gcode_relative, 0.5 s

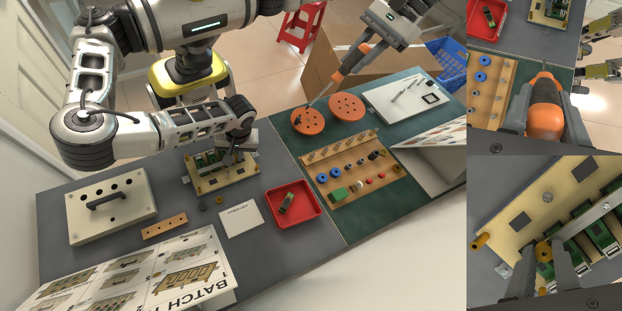R 336 -29 844, 0 0 -100, -51 -86 0, 19. L 350 271 1086, -4 -49 -87, -100 8 0, 29. Base. Camera 607 -212 1451, -40 26 -88, 48 88 5

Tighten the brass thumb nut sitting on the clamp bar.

T1 G91 G1 X-0.1 Y-0.3 Z-0.2 A0.0 B0.0 C-63.4 S0.4
T2 G91 G1 X0.0 Y0.0 Z0.0 A0.0 B0.0 C0.0 S1.3
